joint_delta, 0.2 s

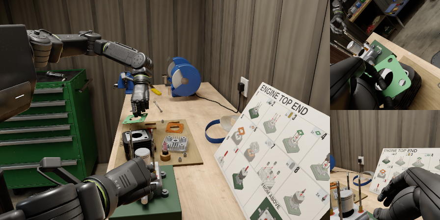R joints 35 55 -47 106 118 -36 -15, 482 -97 175, -18 76 -63, 79 49 36, 11, tips 13 27 105, 18 51 105, 3 51 105, -10 52 102, -23 53 92. L joints 62 88 -77 116 117 -59 -70, 370 311 131, 1 1 -100, -9 100 1, 7, tips 14 -25 90, 15 -51 92, 5 -38 54, -8 -35 48, -18 -34 44. Torso joints 811. Base. Camera 625 -479 462, -18 92 -35, 98 18 -4

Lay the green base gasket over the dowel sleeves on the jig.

Ri500501500m500500500r500500500l500500500 L526443527537450503638493t501497499i501504498m500500500r500500500l500500500 B500500500
